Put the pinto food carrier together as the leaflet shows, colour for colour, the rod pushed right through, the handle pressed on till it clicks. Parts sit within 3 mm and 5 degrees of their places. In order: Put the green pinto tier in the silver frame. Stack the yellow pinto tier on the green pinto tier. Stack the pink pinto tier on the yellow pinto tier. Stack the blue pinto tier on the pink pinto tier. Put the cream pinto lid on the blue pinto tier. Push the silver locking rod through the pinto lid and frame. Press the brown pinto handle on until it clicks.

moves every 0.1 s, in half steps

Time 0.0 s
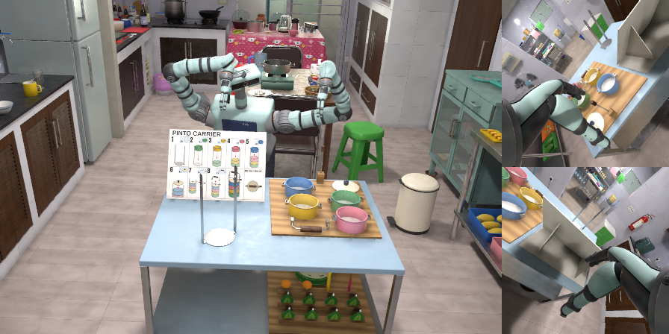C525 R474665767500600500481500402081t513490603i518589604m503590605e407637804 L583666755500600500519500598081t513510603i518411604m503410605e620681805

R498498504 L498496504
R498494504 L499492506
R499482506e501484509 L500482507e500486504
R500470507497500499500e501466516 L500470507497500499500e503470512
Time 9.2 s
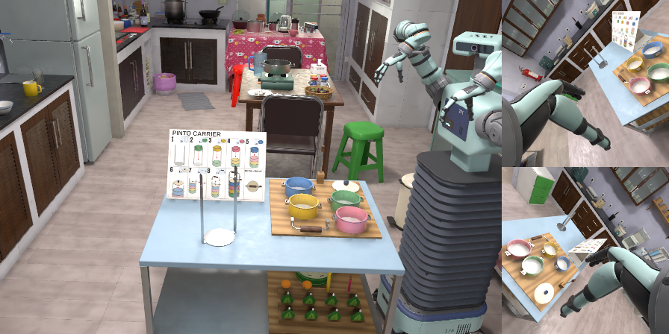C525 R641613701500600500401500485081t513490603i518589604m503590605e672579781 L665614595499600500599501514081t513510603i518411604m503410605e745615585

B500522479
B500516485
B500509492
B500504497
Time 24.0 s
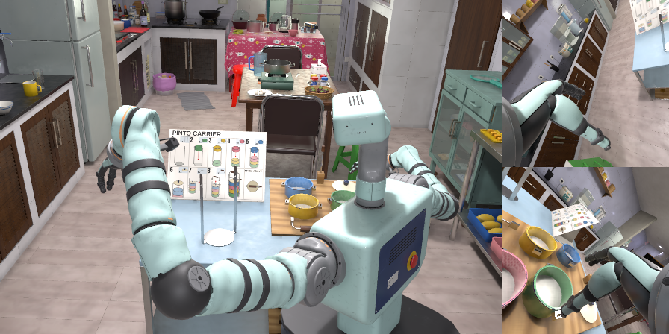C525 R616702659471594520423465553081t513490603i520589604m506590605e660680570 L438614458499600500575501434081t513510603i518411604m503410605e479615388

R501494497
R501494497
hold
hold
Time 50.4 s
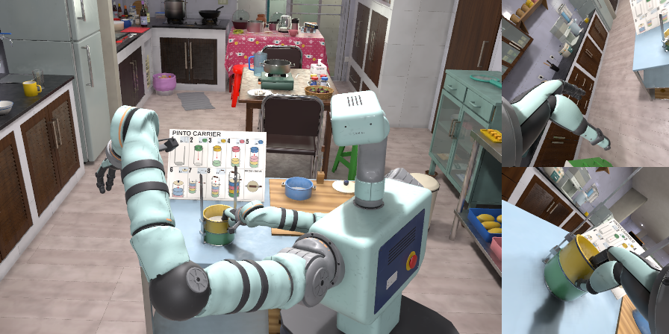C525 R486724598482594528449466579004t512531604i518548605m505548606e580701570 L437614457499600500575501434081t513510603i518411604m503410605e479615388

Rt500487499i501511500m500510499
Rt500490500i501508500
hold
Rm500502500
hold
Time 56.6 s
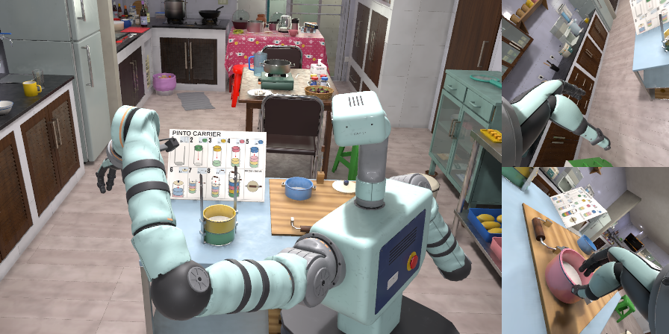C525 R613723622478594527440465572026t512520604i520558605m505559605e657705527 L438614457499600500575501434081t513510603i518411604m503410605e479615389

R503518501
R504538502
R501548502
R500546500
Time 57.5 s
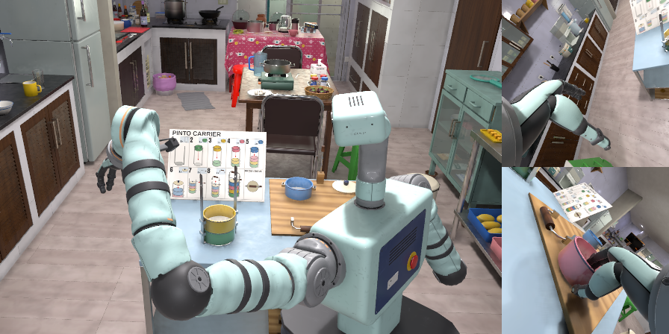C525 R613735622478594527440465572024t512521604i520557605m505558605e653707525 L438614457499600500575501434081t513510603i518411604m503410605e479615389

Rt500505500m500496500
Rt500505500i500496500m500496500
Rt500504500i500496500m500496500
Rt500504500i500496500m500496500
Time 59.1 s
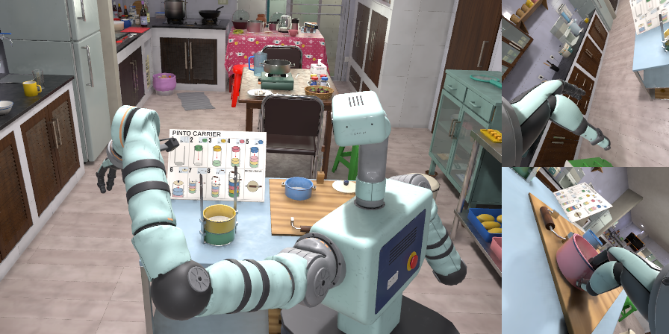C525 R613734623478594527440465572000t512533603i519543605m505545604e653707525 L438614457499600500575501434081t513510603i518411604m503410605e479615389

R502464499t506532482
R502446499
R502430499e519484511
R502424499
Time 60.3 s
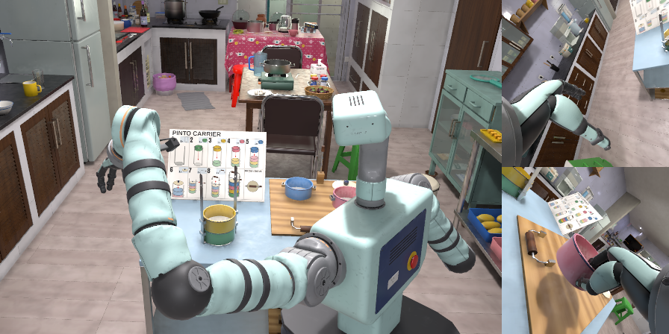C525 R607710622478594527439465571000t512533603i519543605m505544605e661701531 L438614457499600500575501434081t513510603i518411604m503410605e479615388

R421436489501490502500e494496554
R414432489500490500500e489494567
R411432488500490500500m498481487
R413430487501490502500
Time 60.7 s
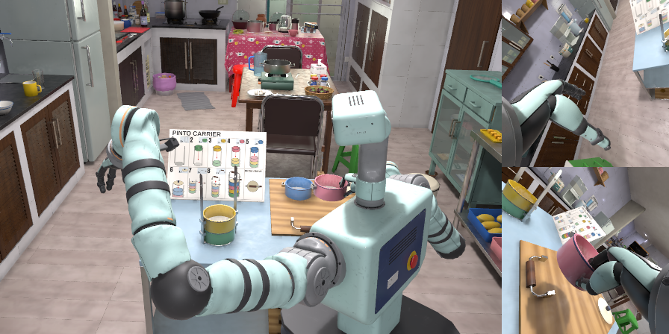C525 R588696619476594525434465567000t512533603i519543605m505544605e659699545 L438614457499600500575501434081t513510603i518411604m503410605e479615388

R415430486501490502500
R415430486501490502500
R415430486501490502500e462466596
R414430484501490502500e455460596
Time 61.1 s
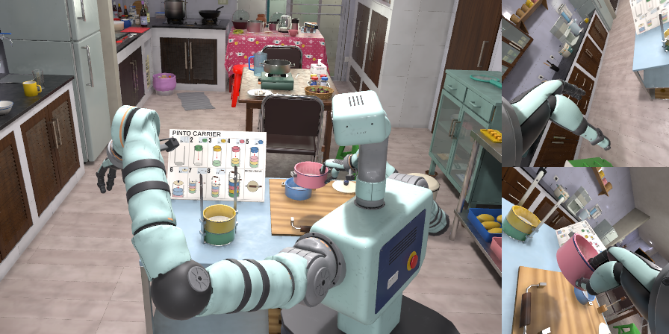C525 R569682616475594524430465562000t512533603i519542605m505544605e653692566 L438614457499600500575501434081t513510603i518411604m503410605e479615388

R412432485501490502500e448448593
R413432487501490502500e442442587
R412434485501490502500e433442581
R411438484501490502500e425444572
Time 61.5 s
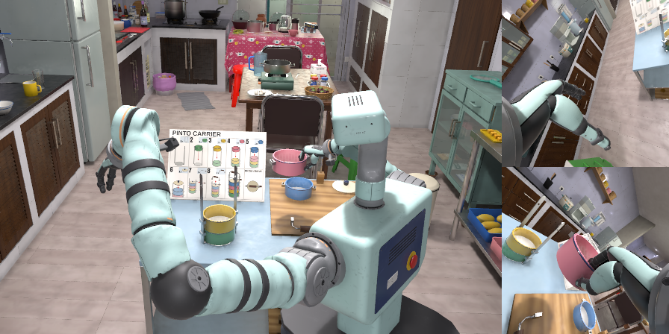C525 R549668614474594523425465557000t512533603i519542605m506544605e640679586 L438614458499600500575501434081t513510603i518411604m503410605e479615388

R406442484501490502500e416450561
R404452484499488503500e407462548
R404462484500488504500e403478534
R405472485502488503500e403490522
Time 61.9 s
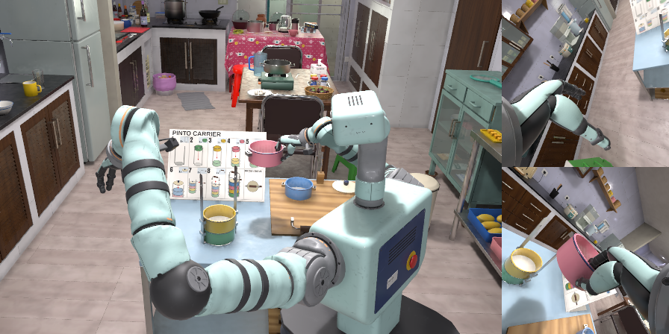C525 R528659611472594521421465551000t512533603i519543605m505544605e621670597 L437614458499600500575500434081t513510603i518411604m503410605e479615388

R406480484501488502500e403496512
R411488484501490502500
R414492484499490503500
R415494486500488504500
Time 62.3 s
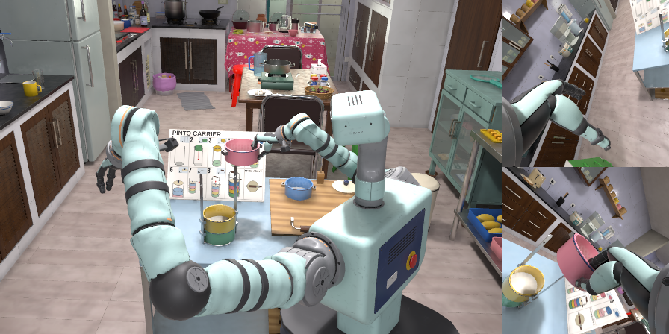C525 R508657608471594519418465545000t512533603i519542605m506544605e601668599 L437614457499600500575501434081t513510603i518411604m503410605e479615388

R418498487502490503500
R422502486501490502500
R429508486501492502500
R456522490501494502500
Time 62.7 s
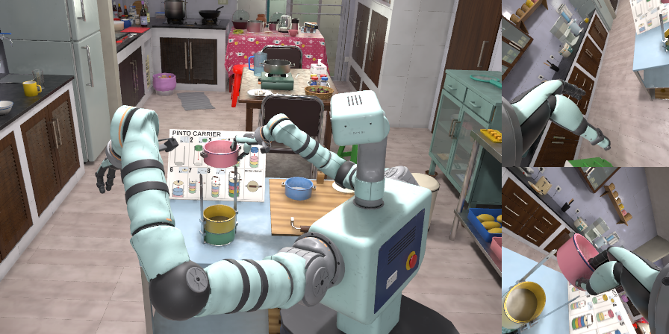C525 R491659606470594518415465540000t512533603i519542605m505544605e586667597 L437614457499600500575501434081t513510603i518411604m503410605e479615388

R482532495
R496522498
hold
hold
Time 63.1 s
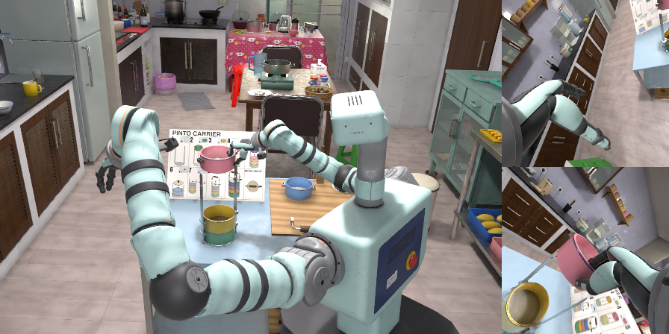C525 R490663606470594518415465539000t512533603i519542605m505544605e585670596 L437614457499600500575501434081t513510603i518411604m503410605e479615388

R503498498499500503500
hold
hold
Ri496484492m498480486
hold
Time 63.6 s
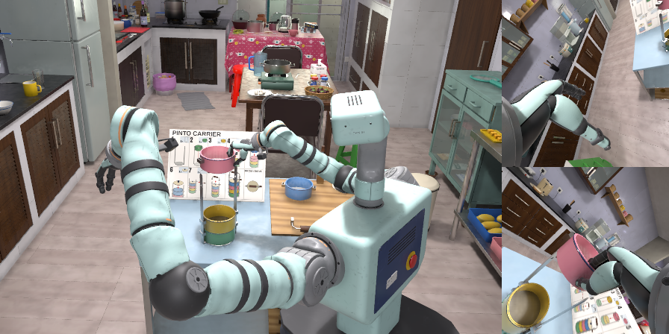C525 R490664606469593517415464539000t512533603i519543605m505544605e586671595 L437614457500600500575501434081t513510603i518411604m503410605e479615388

hold
hold
R504494500
R506494501
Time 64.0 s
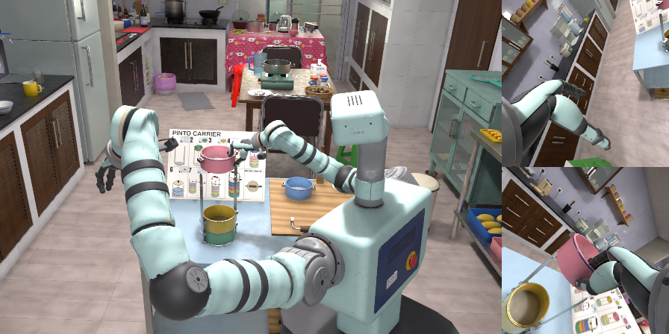C525 R490663606469593517415464539000t512532603i520542605m505544605e586671595 L437614457500600500575501434081t513510603i518411604m503410605e479615388

hold
hold
hold
R505512497499504498500
R505528497497508495500
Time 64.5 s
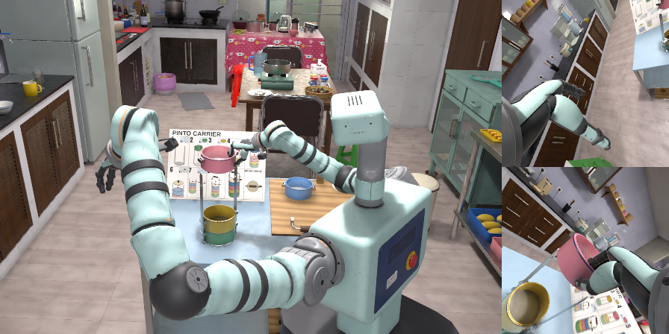C525 R490665606470594517416465541000t512532604i520542605m505544604e586671595 L437614457499600500575501434081t513510603i518411604m503410605e479615388

R503540498
R504544500
R504534500
R504524500
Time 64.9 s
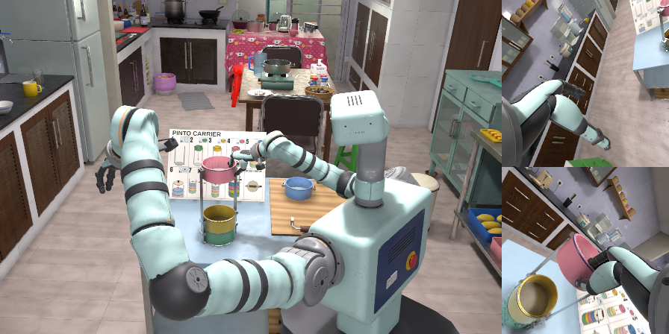C525 R491673605472595517416467543000t512532604i520542605m505544604e588676594 L437614457500600500575500434081t513510603i518411604m503410605e479615388

R503516498
R503514498
R503506501
R503500501
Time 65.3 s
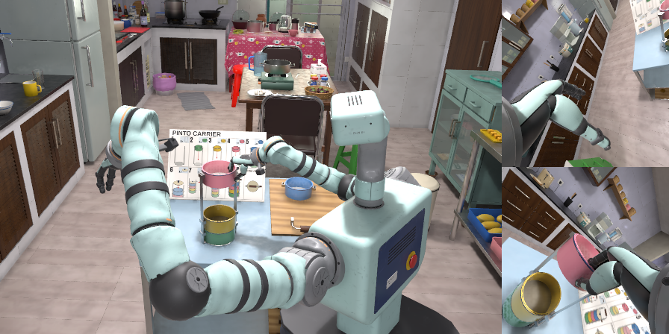C525 R491678605472594517416467543000t512532604i520542605m505544604e589678593 L437614457499600500575501434081t513510603i518411604m503410605e479615388

hold
hold
R503514498
R503534498
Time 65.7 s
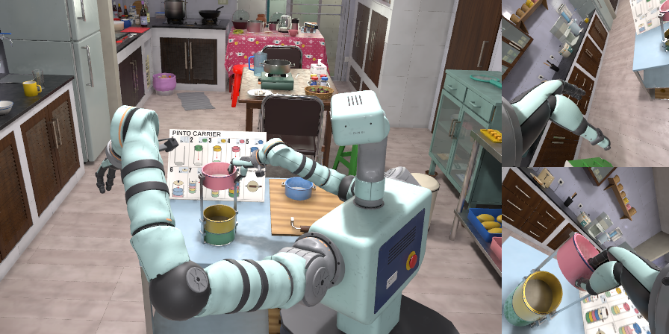C525 R491681605472594517416467543000t512532604i520542605m505544604e589679593 L437614457499600500575501434081t513510603i518411604m503410605e479615388

R503556501
R503574501
R503582498498500501500
R504580500
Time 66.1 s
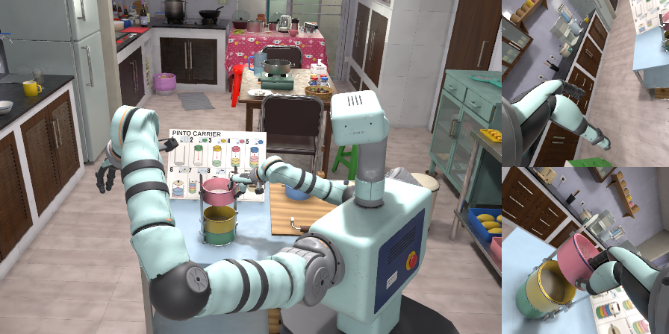C525 R491698605472595516416468543000t513532604i520542605m505544604e593686589 L437614457499600500575501434081t513510603i518411604m503410605e479615388

R503574501
R502566499500502500500
R503546498
R503526498500500500500t503525488i496488494m499485490
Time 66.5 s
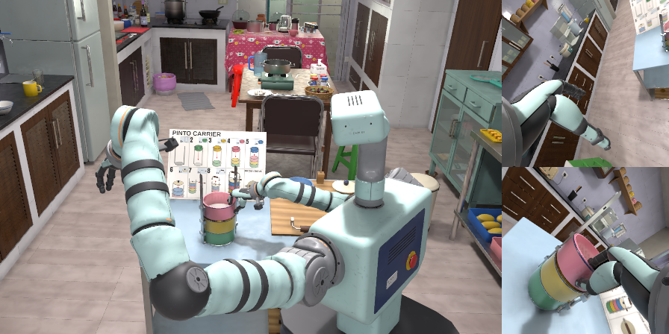C525 R491711605473595516416468544000t512532604i520542605m505544604e595692585 L437614457499600500575501434081t513510603i518411604m503410605e479615388

R504510500t501509497i499496498m500494497
R503500501t500499500i500501500m500501500
Rt500499500i500501500m500501500
Rt500498500i500502500m500501500
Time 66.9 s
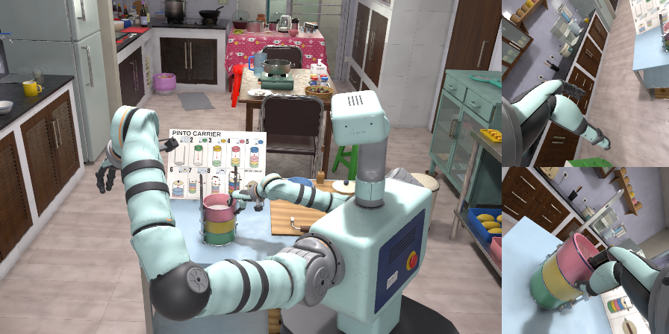C525 R491712605473595516416468544003t512530604i521544605m505546605e595692584 L437614457499600500575501434081t513510603i518411604m503410605e479615388

Rt500498500i500502500m500502500
Rt500495500i500507500m500506500
Rt500489500i500513500m500512500
Rt500491500m500510500
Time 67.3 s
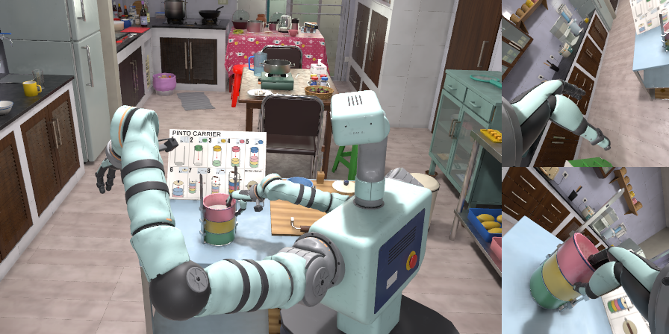C525 R491712605473595516416468544018t512523604i521553605m505554605e595693584 L437614457500600500575500434081t513510603i518411604m503410605e479615388

Rt500495500i499508500
hold
hold
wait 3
R503464501
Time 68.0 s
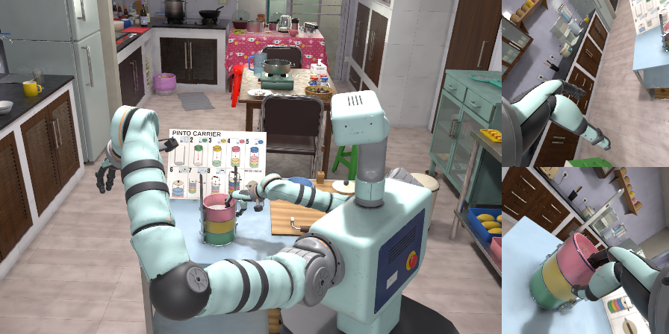C525 R491712605472595516416468544025t512520604i520558605m505558605e595693584 L437614457499600500575501434081t513510603i518411604m503410605e479615388

R505432497
R516422480
R527424461
R540432441
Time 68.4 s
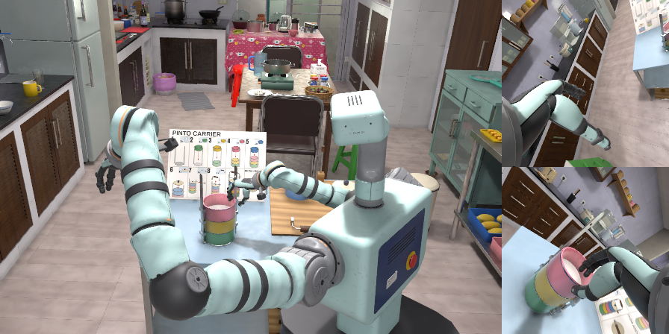C525 R493697601472595516416468544025t512520604i520558605m505558605e595689587 L437614457500600500575500434081t513510603i518411604m503410605e479615388

R548442434
R533466455
R514488484
hold
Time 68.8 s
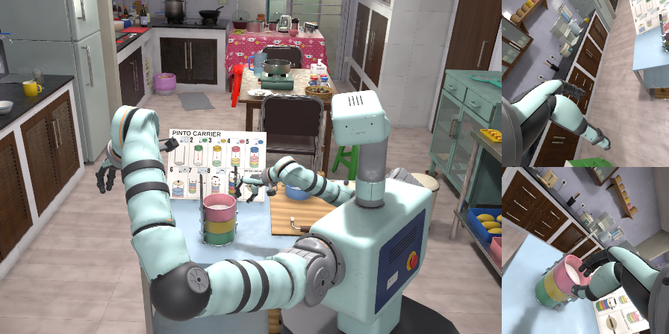C525 R500689592472595516416468544025t512520604i520558605m505558605e596689587 L438614457499600500575501434081t513510603i518411604m503410605e479615388

R501498502
hold
hold
B499498503
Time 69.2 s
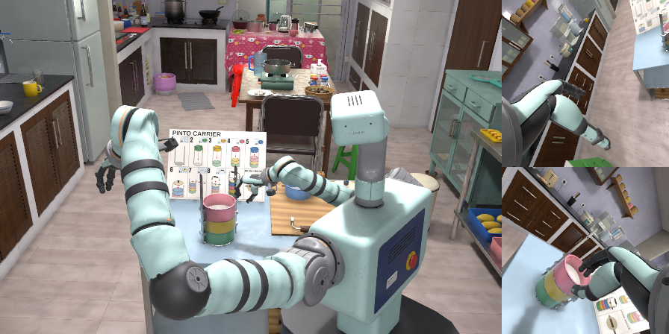C525 R499689592472595516416468544025t512520604i520558605m505558605e596689587 L437614457500600500575500434081t513510603i518411604m503410605e479615388

B495493513
B490484526
B485476539
B480469550
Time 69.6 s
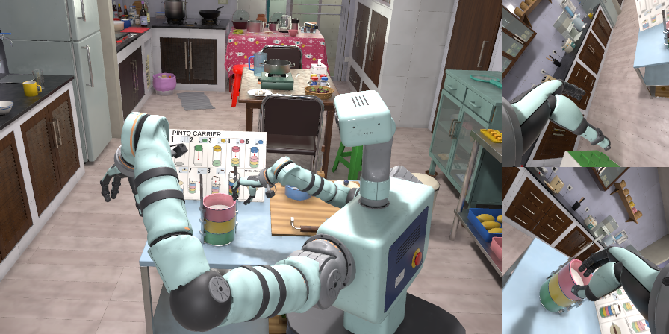C525 R497689588472595514413468537025t512520604i520558605m505558605e595689591 L445615449500600500579500439081t513510603i518411604m503410605e493615384

B477463560
B475458567
B474455572
B473454573
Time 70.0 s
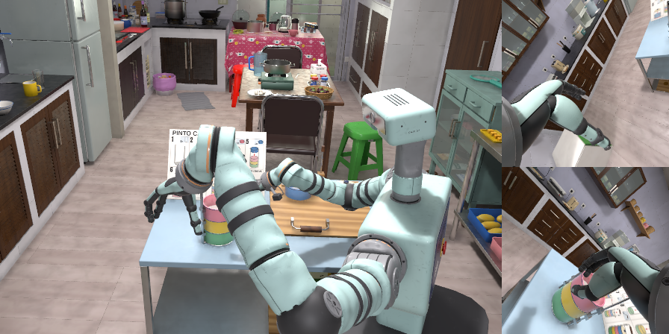C525 R497689577469595508407468519025t512520604i520558605m505558605e591689599 L474614431499600500590501456081t513510603i518411604m503410605e532615376

B473454572
B474456569
B477461563
B480467554
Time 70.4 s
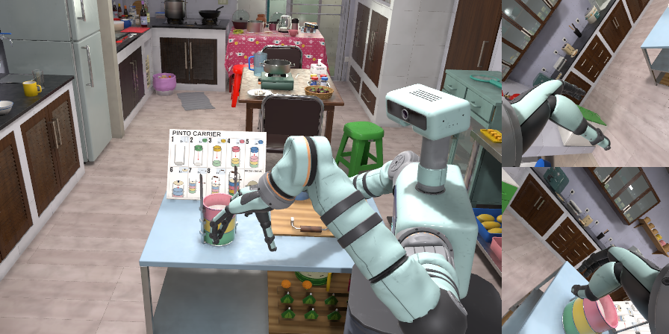C525 R498689567468595501405468500025t512520604i520558605m505558605e585689607 L506614419499600500597501476081t513510603i518411604m503410605e574615377

B483473544
B488481531
B494489517
hold
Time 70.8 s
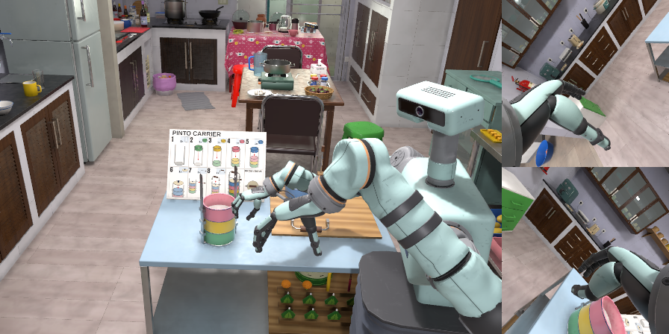C525 R500689562468595498406468490025t512520604i520558605m505558605e582689610 L522614416499600500599501486081t513510603i518411604m503410605e594615380

hold
hold
hold
hold
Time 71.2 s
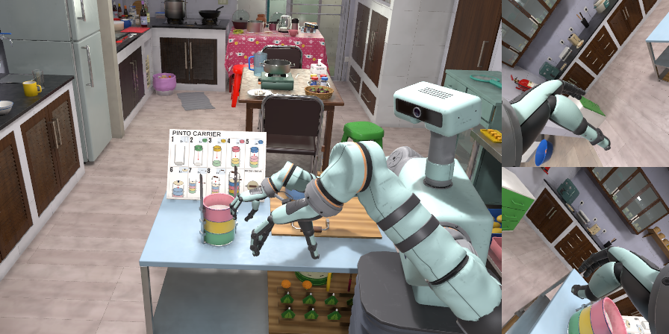C525 R498689561468595498406468490025t512520604i520558605m505558605e582689611 L520614414500600500599500486081t513510603i518411604m503410605e594615380

hold
hold
hold
hold
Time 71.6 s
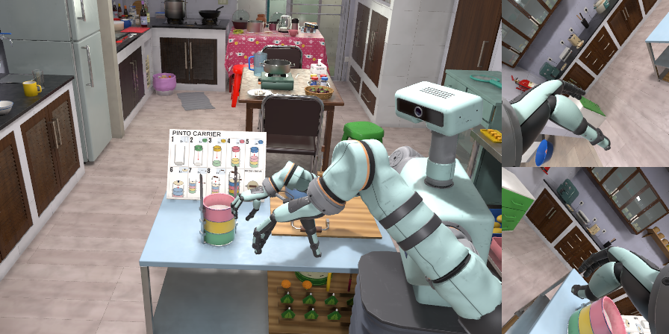C525 R499689561468595498406468490025t512520604i520558605m505558605e582689611 L521614415499600500599501486081t513510603i518411604m503410605e594615380

hold
R526504540500512500500i500501500m500501500
R548512581500524500500
R556516597499528503500
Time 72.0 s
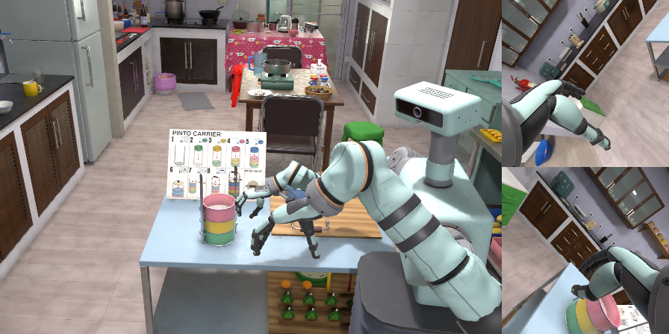C525 R503691569468595501405468499026t512520604i520559605m505558605e589690615 L521614414500600500599500486081t513510603i518411604m503410605e594615380

R556516597501528502500
R553516597500528500500
R552518595500530500500
R554518594502530499500
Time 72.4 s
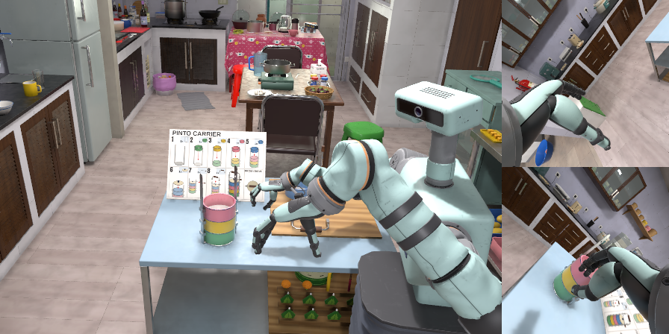C525 R514694588468594506407467516026t512520604i520559605m505559605e606692622 L521614415499600500599501486081t513510603i518411604m503410605e594615380

R554516594502528499500
R555516596500528500500
R555516596501530502500
R555518596503530501500
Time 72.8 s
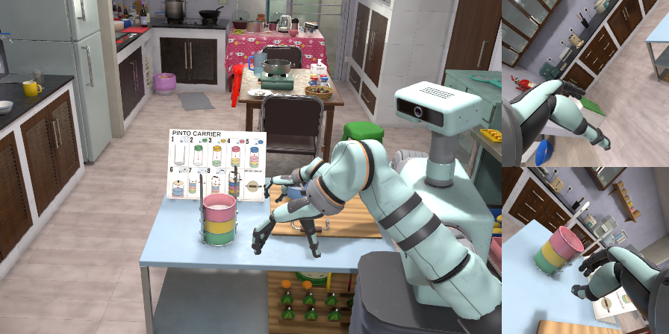C525 R525698608469594513412467535026t512520604i520559605m505559605e623691627 L521614415499600500599501486081t513510603i518411604m503410605e594615380

R552518595502530499500
R552516595500530500500e563486505
R552516595501530502500
R554516594503528501500
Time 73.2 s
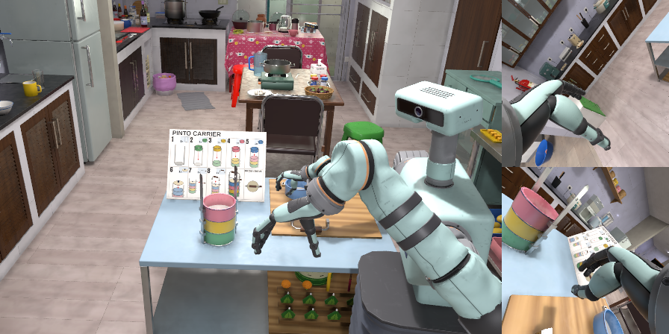C525 R538703632473594520424466555026t512520604i520559605m505559605e638688627 L521614415499600500599501486081t513510603i518411604m503410605e594615380

R555516596503528501500
R555518596500530500500
R555518596500530500500e536494493
R554516594501530502500e530494495
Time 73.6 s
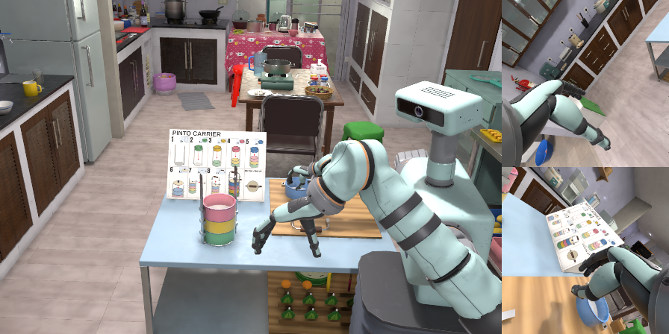C525 R549707652478594525437466570026t512520604i520559605m505559605e647687626 L521614415499600500599501486081t513510603i518411604m503410605e594615380

R552514595503530501500e523496495
R552516595502530499500e517498496
R551518591501528502500
R547530579501524502500
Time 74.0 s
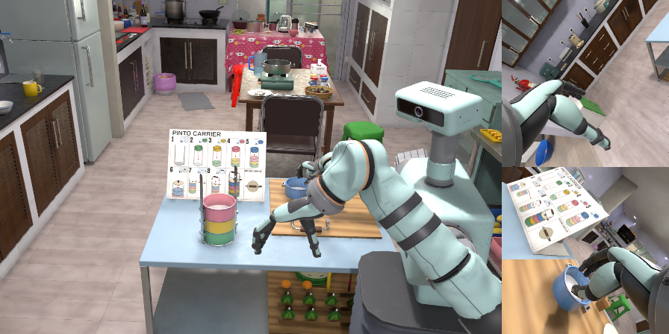C525 R560711673483594530453466582026t512520604i520559605m505559605e652686625 L521614415499600500599501486081t513510603i518411604m503410605e594615380

R536540563502520499500
R521552536502512499500
R509556513
R504536502
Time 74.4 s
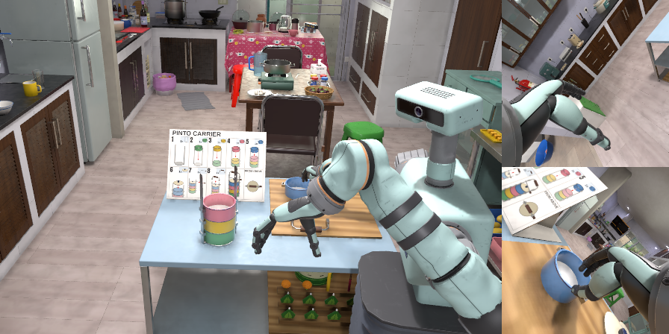C525 R565722682486594531461466585026t512520604i520559605m505559605e651690622 L521614415499600500599501486081t513510603i518411604m503410605e594615380

hold
hold
hold
hold
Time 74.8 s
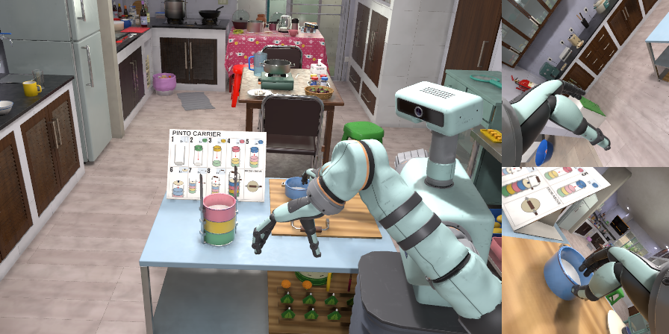C525 R565724682486594532461465585026t512520604i520559605m505559605e651690622 L521614415499600500599501486081t513510603i518411604m503410605e594615380

R497518499
R493540500e490512495
R493546500
R497544499
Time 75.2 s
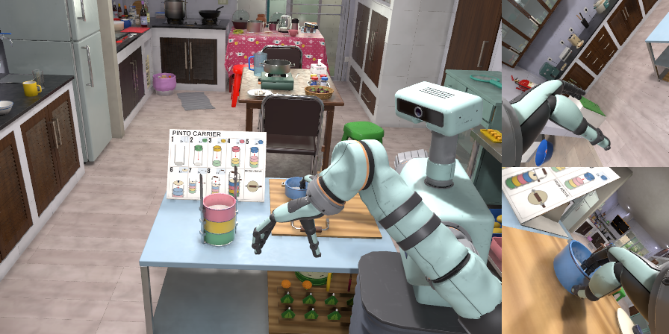C525 R564732682486594532461465585026t512520604i520559605m505559605e649693621 L521614415499600500599501486081t513510603i518411604m503410605e594615380

R502526499
hold
hold
Rt500502500i500497500m500498500
Rt500504500i500495500m500495500
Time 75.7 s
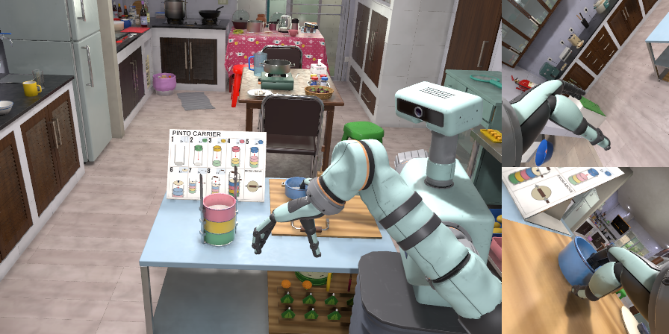C525 R564735682486594532461465585026t512520604i520559605m505559605e648694620 L521614415499600500599501486081t513510603i518411604m503410605e594615380

Ri500495500
Rt500503500i500495500m500495500
Rt500503500i500495500m500495500
Ri500495500m500495500
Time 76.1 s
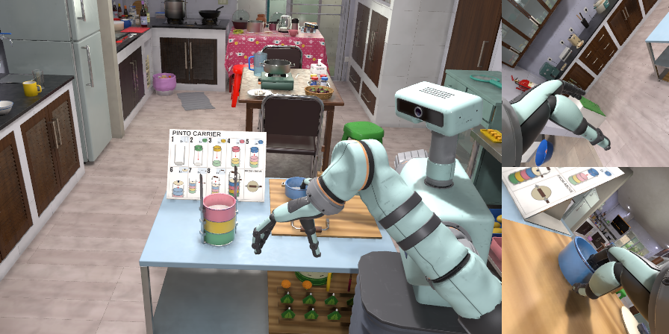C525 R564735682486594532461465585016t513524604i520552605m505552605e648694620 L521614415499600500599501486081t513510603i518411604m503410605e594615380

Rt500503500i500495500m500495500
Rt500503500i500495500m500495500
Rt500503500i500494500m500495500
Rt500503501i500494500m500495500
